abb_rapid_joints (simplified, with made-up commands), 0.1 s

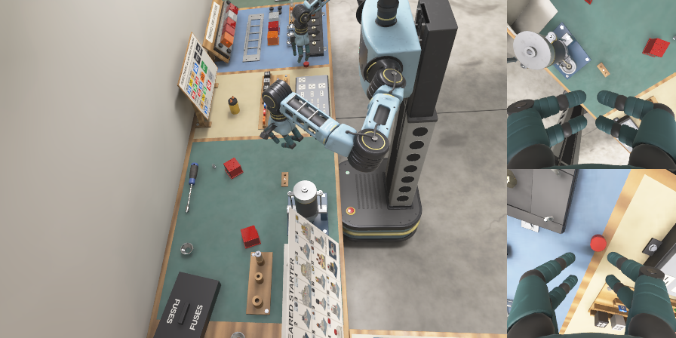R joints 72 92 -101 115 -103 59 95, 360 -409 840, 8 3 -100, -36 93 0, 42, tips 19 -29 131, 19 29 131, -19 29 131, -19 -29 131. L joints 108 78 -93 117 -80 102 1, 396 329 1081, 0 0 -100, 78 -63 0, 11, tips 19 14 109, 19 -14 109, -19 -13 109, -19 13 109. Torso joints 723. Base. Camera 273 1188 2124, 17 -58 -80, -99 -7 -16
T_ROB_R: MoveAbsJ [72.3,91.9,-101.2,115.1,-103.1,58.6,95.2], v10, fine, tool0;
T_ROB_R: g_MoveTo 42.2;
T_ROB_R: Set_thumb [18.7,-29.3,130.8];
T_ROB_R: Set_index [18.6,29.1,131.0];
T_ROB_R: Set_middle [-18.6,28.6,130.8];
T_ROB_R: Set_ring [-18.6,-28.7,130.9];
T_ROB_L: MoveAbsJ [108.0,78.4,-92.5,117.4,-79.6,101.7,1.0], v10, fine, tool0;
T_ROB_L: g_MoveTo 11.3;
T_ROB_L: Set_thumb [18.6,13.8,109.4];
T_ROB_L: Set_index [18.6,-13.8,109.4];
T_ROB_L: Set_middle [-18.6,-13.1,109.0];
T_ROB_L: Set_ring [-18.6,12.9,108.6];
Set_torso [722.7];
Set_base [0.0,0.0,0.0];

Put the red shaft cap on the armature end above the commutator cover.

T_ROB_R: MoveAbsJ [71.7,91.6,-101.8,115.6,-104.1,57.8,96.2], v30, fine, tool0;
T_ROB_R: g_MoveTo 42.7;
T_ROB_R: Set_thumb [18.7,-29.5,130.8];
T_ROB_R: Set_index [18.6,29.5,130.7];
T_ROB_R: Set_middle [-18.6,29.0,130.6];
T_ROB_R: Set_ring [-18.6,-29.1,130.6];
T_ROB_L: g_MoveTo 11.8;
T_ROB_L: Set_index [18.6,-14.2,109.4];
T_ROB_L: Set_middle [-18.6,-12.5,108.4];
T_ROB_L: Set_ring [-18.6,13.2,108.8];
